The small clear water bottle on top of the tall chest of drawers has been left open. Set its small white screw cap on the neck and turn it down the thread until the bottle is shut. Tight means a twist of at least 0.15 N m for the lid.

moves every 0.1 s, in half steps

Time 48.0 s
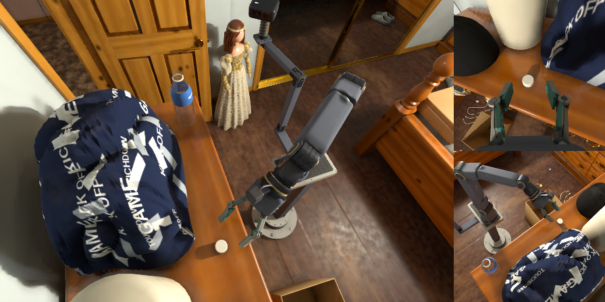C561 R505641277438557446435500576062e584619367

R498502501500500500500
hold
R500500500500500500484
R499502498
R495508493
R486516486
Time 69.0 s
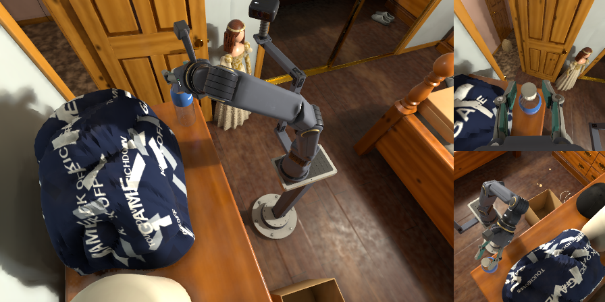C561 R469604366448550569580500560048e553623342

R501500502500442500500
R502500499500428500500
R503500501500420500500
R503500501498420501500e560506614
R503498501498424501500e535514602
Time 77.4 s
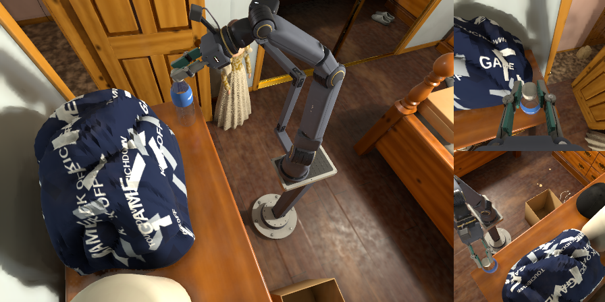C561 R470604367414550490489500599029e576622385

R500504500499504498500
R499508498501510497500
R499512498500514496500
R497516499500522496500
R497520499500528494500
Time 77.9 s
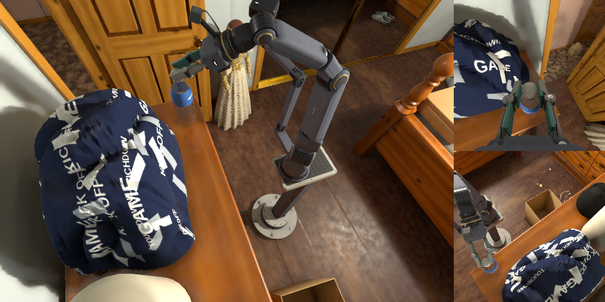C561 R470604367413550502503500600029e577621381

R497522497500532494500
R497524497500532494500
R497524497499532492500
R497526497499532492500
R497526497499532492500
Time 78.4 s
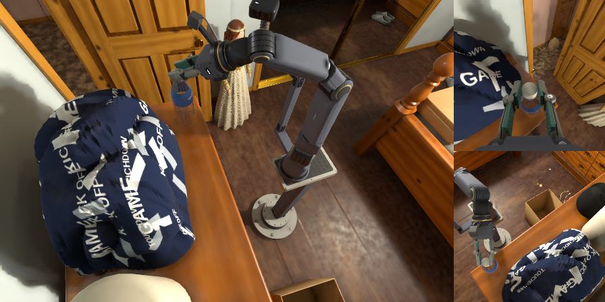C561 R470605366417550527531501595028e576618370

R495528498499532492500
R495528498499530492500
R496528500499526492500
R497528499497524493500
R495526498497526493500
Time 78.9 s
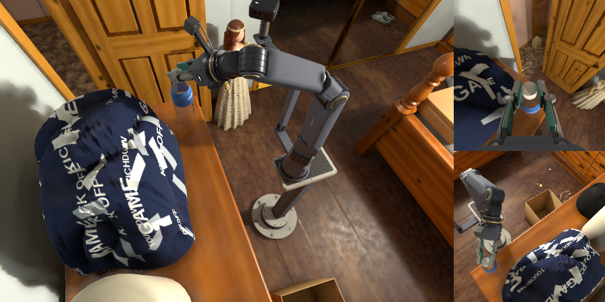C561 R469605366426550545553501585028e571618361

R495524498497526493500
R497524497497526493500
R497524499497524493500
R495526498497524493500
R495526498497520493500
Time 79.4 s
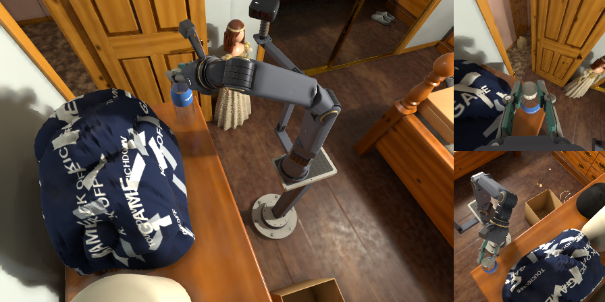C561 R469605366438550560569500572028e564619351

R497526497497518493500
R497526497495516493500
R496526500495516493500
R496526500495516493500
R495526498497516493500
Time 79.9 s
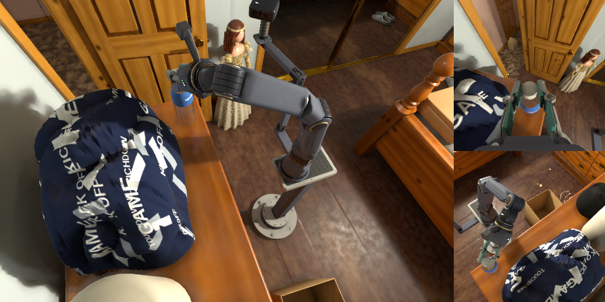C561 R469605366446551567578500562028e558621345

R495526498497516493500
R495528498496516495500
hold
hold
hold
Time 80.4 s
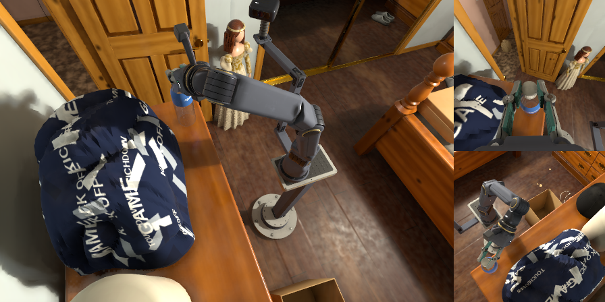C561 R469605366452550572583501556028e553623342

R497514499498500494511
R500504500499500498519
R501502502
hold
hold
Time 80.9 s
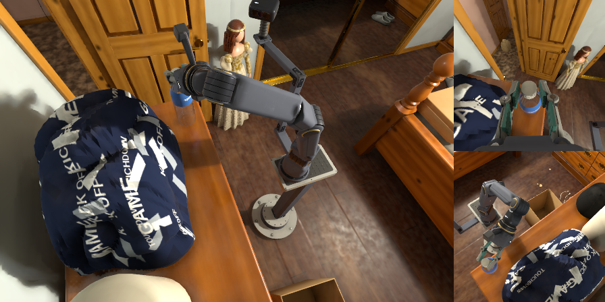C561 R469606366452551572583500556040e553623342

R502500499500500500500
hold
R501498497500500500540
R505494491500500500540
R513488484500498500540
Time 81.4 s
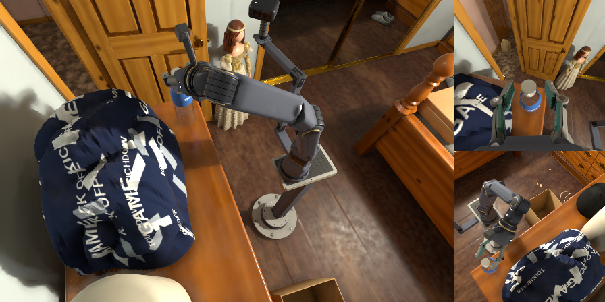C561 R470605365452550572583500556062e553623341

R522482476499492498538
R531482470497484497500
R536484472496474495500
R540486475494468492500
R545490477493466492500
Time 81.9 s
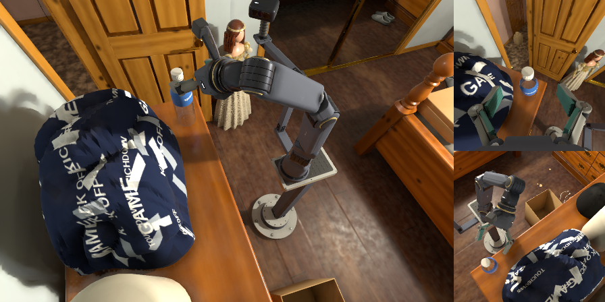C561 R480600357440555558569499573096e562620347

R546494481493466492500
R542496487493468494500
R537498491493474494500
R528500495496482495500
R518500497498488496500
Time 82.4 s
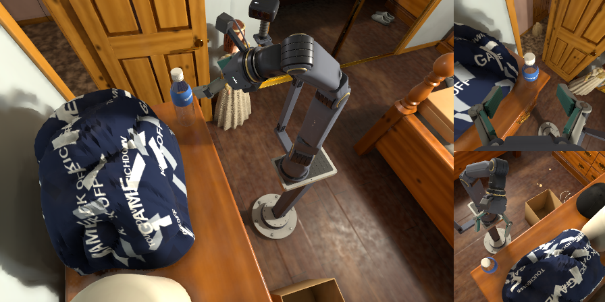C561 R490599354431561539549500587096e572618362

hold
R502500499
hold
hold
hold
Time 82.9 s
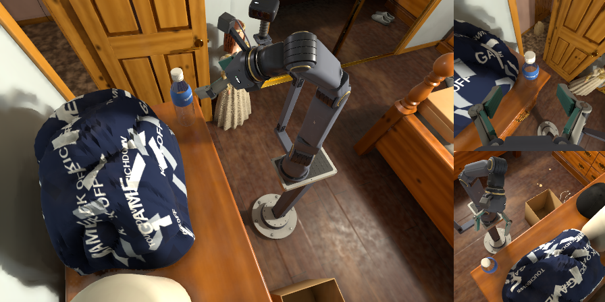C561 R491599354431561538548500588096e573618363

hold
hold
hold
hold
hold
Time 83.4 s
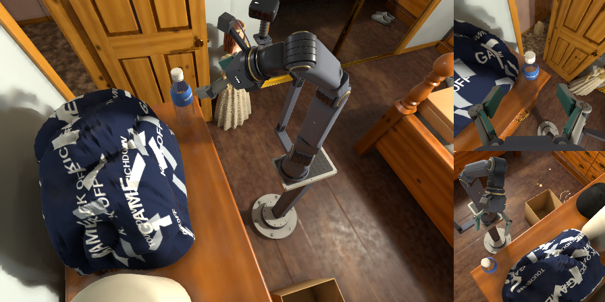C561 R491599354431561538548500588096e573618363

done
